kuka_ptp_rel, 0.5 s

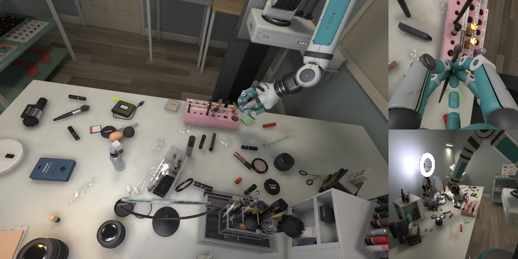R joints 1 37 115 -48 48 -101, 495 -147 157, -14 -55 -82, -77 58 -26, 7, tips 0 -13 144, 13 -3 144, 6 7 142, -6 12 144, -12 -5 144. Torso joints 720. Base. Camera 1022 -392 661, -60 8 -80, -5 99 14

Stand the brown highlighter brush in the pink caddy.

PTP_REL {A1 -0.91, A2 12.04, A3 -1.31, A4 -26.05, A5 26.01, A6 26.63}
GRIP(0.0)
SET_index({index_x -1.1, index_y 0.2, index_z 0.0})
